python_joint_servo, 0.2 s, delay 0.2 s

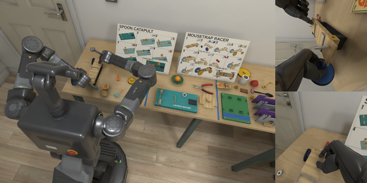R joints 99 20 -102 87 58 -43 94, 602 56 82, 0 50 -86, 100 0 0, 5, tips 15 33 124, 16 61 125, 7 44 75, -10 40 66, -22 39 59. L joints 115 16 -124 123 60 -104 92, 426 167 59, 1 69 -72, -100 1 0, 3, tips 15 -35 124, 16 -61 125, 6 -45 63, -10 -42 56, -22 -42 51. Torso joints 215. Base. Camera -227 -367 1023, 55 9 -83, 20 -98 2
right.servo_j([1.732, 0.356, -1.775, 1.521, 1.019, -0.756, 1.648])
right.gripper.move(0.005)
right.move_thumb(0.015, 0.033, 0.124)
right.move_index(0.016, 0.061, 0.125)
right.move_middle(0.007, 0.044, 0.075)
right.move_ring(-0.010, 0.040, 0.066)
right.move_little(-0.022, 0.039, 0.059)
left.servo_j([2.003, 0.275, -2.165, 2.147, 1.050, -1.807, 1.607])
left.gripper.move(0.003)
left.move_thumb(0.015, -0.035, 0.124)
left.move_index(0.016, -0.061, 0.125)
left.move_middle(0.006, -0.045, 0.063)
left.move_ring(-0.010, -0.042, 0.056)
left.move_little(-0.022, -0.042, 0.051)
torso.move(0.215)
base.move(0.000, 0.000, 0.000)

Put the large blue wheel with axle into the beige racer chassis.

right.servo_j([1.729, 0.355, -1.777, 1.520, 1.015, -0.755, 1.650])
right.gripper.move(0.000)
right.move_thumb(0.015, 0.038, 0.122)
right.move_index(0.016, 0.055, 0.123)
right.move_middle(0.007, 0.043, 0.073)
right.move_ring(-0.010, 0.040, 0.065)
right.move_little(-0.021, 0.039, 0.058)
left.servo_j([1.977, 0.193, -2.117, 2.083, 1.092, -1.838, 1.611])
left.gripper.move(0.000)
left.move_thumb(0.016, -0.046, 0.121)
left.move_index(0.017, -0.051, 0.122)
left.move_middle(0.006, -0.045, 0.062)
left.move_ring(-0.010, -0.043, 0.056)
left.move_little(-0.021, -0.042, 0.051)
